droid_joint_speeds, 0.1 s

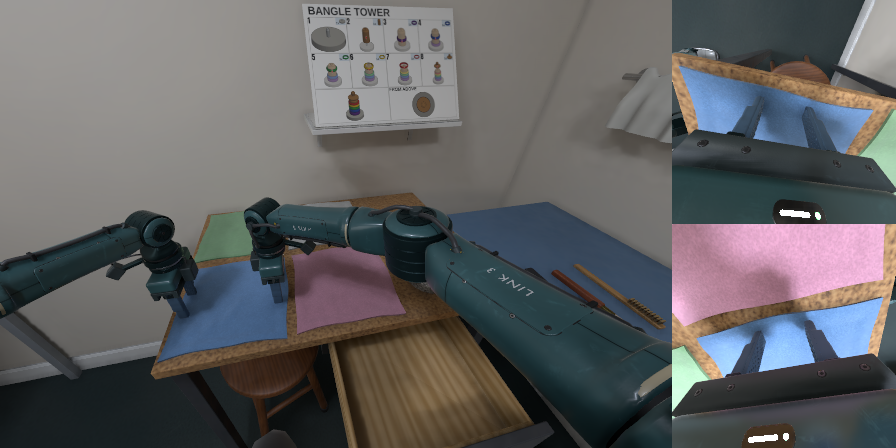R joints 82 -5 -98 44 -90 79 -39, 555 35 822, -1 0 -100, -100 2 1, 56. L joints 78 36 -89 71 83 -81 124, 559 244 819, -1 0 -100, 100 -2 -1, 55. Torso joints 359. Base. Head -12 35. Camera 116 -18 1304, 80 -17 -57, -21 -98 0

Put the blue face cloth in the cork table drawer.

[-0.01, -0.01, 0.00, -0.04, 0.00, 0.00, -0.02, 0.49, 0.00, -0.01, 0.00, -0.02, 0.00, 0.00, -0.01, 0.50, -0.001, 0.000, 0.000, 0.00, 0.00, 0.00]
